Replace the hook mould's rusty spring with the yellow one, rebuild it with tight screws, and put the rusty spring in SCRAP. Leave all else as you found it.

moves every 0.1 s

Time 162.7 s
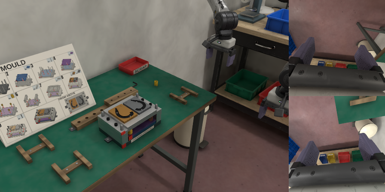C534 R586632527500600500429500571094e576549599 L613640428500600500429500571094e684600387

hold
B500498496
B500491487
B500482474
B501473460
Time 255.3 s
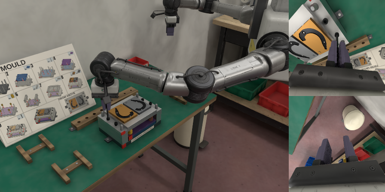C534 R539641629500600500496500600031e600612680 L467649461500600502401500489006e547616449

L500500500500445500500
L500500500500456500500
L500500500500469500500e501500499
L500500500500484500500
hold
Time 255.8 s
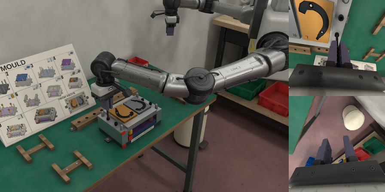C534 R539641629500600500496500600031e600612680 L467649461499600501431500427006e547617449

hold
L500497500500501500500
L500493500500504500500
L500493500500515500500
L500497500500528500500
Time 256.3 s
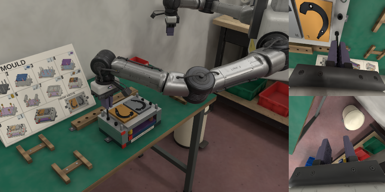C534 R539641629500600500496500600031e600612680 L467647461499600501424500434006e547616449

L500500500500542500500
L500500500500552500500
L500500500500557500500e499494500
L500500500500558500500
L500500500500558500500
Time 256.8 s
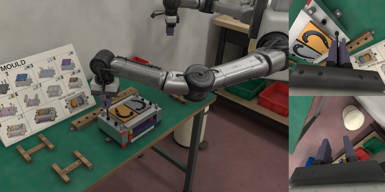C534 R539641629500600500496500600031e600612680 L467647461500600502403500524006e547614449

L500500500500558500500
L500499500500558500500
L500499500500558500500
L500500500500558500500e500496500
L500501500500558500500
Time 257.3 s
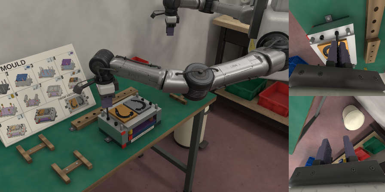C534 R539641629500600500496500600031e600612680 L467647461502600501478500598006e546613450

L500500500500558500500
L500500500500558500500
L500500500500558500500e502496498
L500500500500558501500
L500499500500558500500
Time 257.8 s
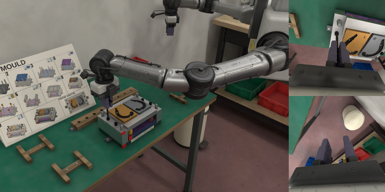C534 R539641629500600500496500600031e600612680 L467647461501600499577500564006e547612449

L500500500500557500500
L500500500500558500500
L500500500500558500500
L500500500500558500500e502497497
L500500500500558501500
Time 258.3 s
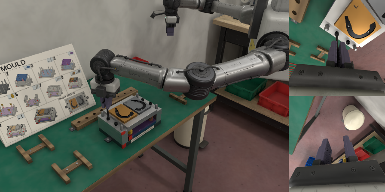C534 R539641629500600500496500600031e600612680 L467648461500600499592500460006e547611448

L500500500500558500500
L500500500500555500500
L499500500500544500500
L500500499500531500500
L500500500500516500500
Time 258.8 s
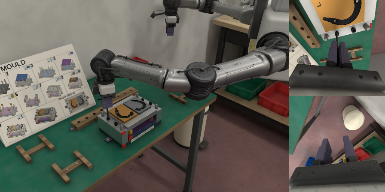C534 R539641629500600500496500600031e600612680 L467648461499600499527500404006e547611447

L500501500
L500502500e500496499
L500503500e500497499
L500503500
L500504500
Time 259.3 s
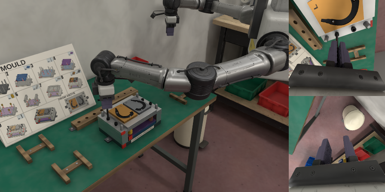C534 R539641629500600500496500600031e600612680 L467649461499600499523500403006e547611447

hold
L500501500
hold
hold
L500500500500486500500
L500500500500471500500
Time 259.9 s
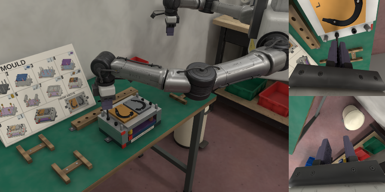C534 R539641629500600500496500600031e600612680 L467649461499600499537500407006e547611447

L500500500500457500500
L500500500500447500500
L500500500500443500500
L500500500500442500500e498499502
L500500500500442500500
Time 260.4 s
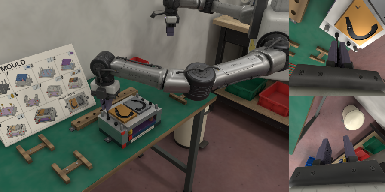C534 R539641629500600500496500600031e600612680 L467649461500600499598500482006e547612448

L500500500500442500500
L500500500500442500500
L500500500500442500500
L500500500500442500500e500500501
L500500500500441500500
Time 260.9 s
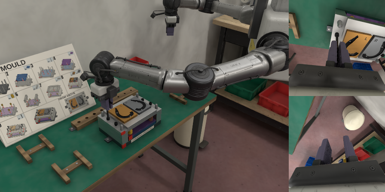C534 R539641629500600500496500600031e600612680 L467649461501600499560500580006e546613449

L500500500500441500500
L500500500500442500500
L500500500500442500500
L500500500500442500500e501500499
L500500500500442500500
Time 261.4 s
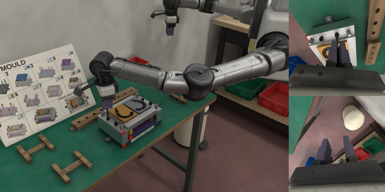C534 R539641629500600500496500600031e600612680 L467649461501600501456500590006e546614450

L500500500500442500500
L500500500500442500500
L500500500500442500500
L500500500500441500500e501500498
L500500500500442500500
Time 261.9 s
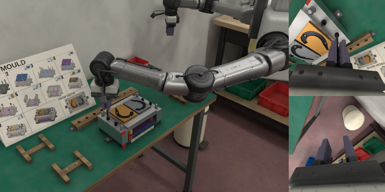C534 R539641629500600500496500600031e600612680 L467649461500600501400500500006e547615449

L500500500500442500500
L500500500500444500500
L500500500500455500500
L500500500500469500500
L500500500500484500500
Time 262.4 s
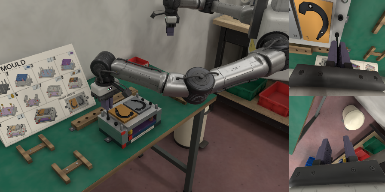C534 R539641629500600500496500600031e600612680 L467649461499600501431500428006e547617449

hold
hold
L500497500500501500500
L500493500500504500500
L500493500500516500500
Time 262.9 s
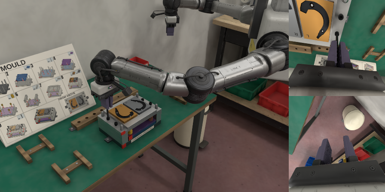C534 R539641629500600500496500600031e600612680 L467647461499600501428500431006e547616449

L500497500500529500500
L500499500500542500500e501495499
L500500500500552500500
L500500500500556500500
L500500500500558500500
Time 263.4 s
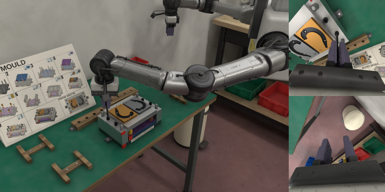C534 R539641629500600500496500600031e600612680 L467647461500600501401500513006e547615449

L500500500500558500500
L500500500500558500500e499494500
L500500500500558500500
L500499499500559500500
L500500500500558500500
